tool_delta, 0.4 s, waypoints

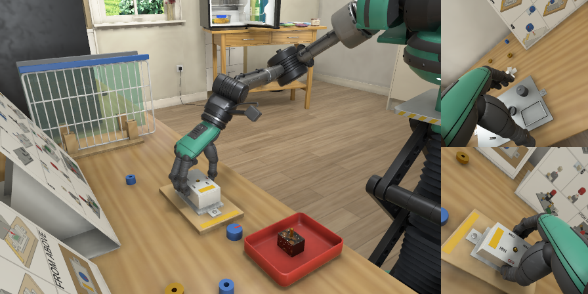R -56 370 626, 1 100 0, -82 1 -57, 49, tips 15 16 124, 23 80 126, 7 80 125, -10 42 56, -22 42 51. L 318 211 231, 0 100 0, 83 0 56, 96, tips 15 12 123, 21 -106 124, 4 -106 125, -13 -107 122, -28 -104 102. Base. Camera 420, -1 41 91, 100 2 0

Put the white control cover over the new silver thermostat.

R500500506500500500485t501517497i499493499m500489498r499500501l500500500 L500500500
